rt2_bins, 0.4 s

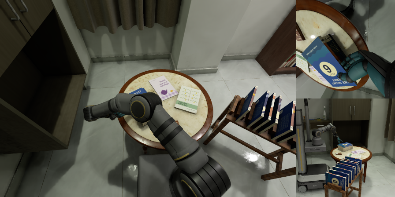R 459 251 562, 63 -77 -7, -4 5 -100, 22, tips 12 22 104, 20 57 105, 5 56 105. Base. Camera 14 156 1236, 60 -3 -80, -5 -100 0

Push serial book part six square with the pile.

0 131 124 128 128 128 128 184 128 128 128 128 128 128 128 128 128 128 128 128
